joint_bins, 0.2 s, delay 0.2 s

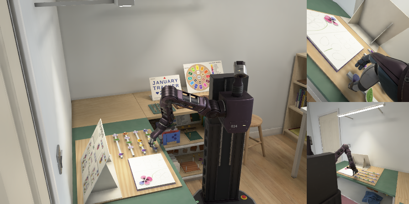R joints 152 55 80 134 -53 -66 -145, 40 -504 853, 6 1 -100, 35 -94 1, 44, tips 12 11 105, 20 68 106, 5 67 105, -8 34 55, -18 33 50. Torso joints 592. Base. Camera 1602 -649 1819, -92 8 -39, 10 99 -3

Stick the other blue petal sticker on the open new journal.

122 130 133 129 135 126 131 140 128 128 128 128 128 128 128 128 128 128 128 128 128 128 128 128 128 128 128
